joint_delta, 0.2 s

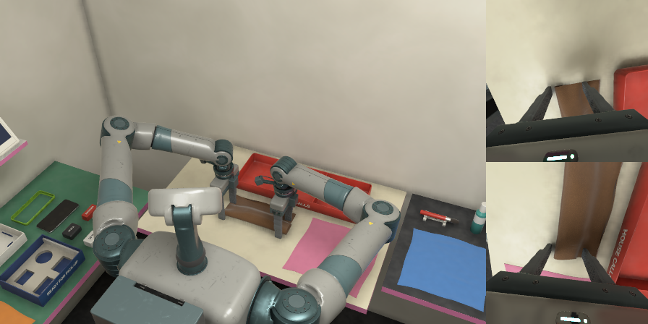R joints 82 16 -88 95 -98 90 -11, 589 -2 13, 0 0 -100, 100 0 0, 78. L joints 101 39 -115 106 93 -70 -26, 589 216 13, 0 0 -100, 100 0 0, 78. Torso joints 615. Base. Camera -528 -451 1329, 67 36 -65, 44 -90 -4

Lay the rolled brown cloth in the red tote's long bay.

R500500499500500500500474 L499500500500500501500474 B500500500
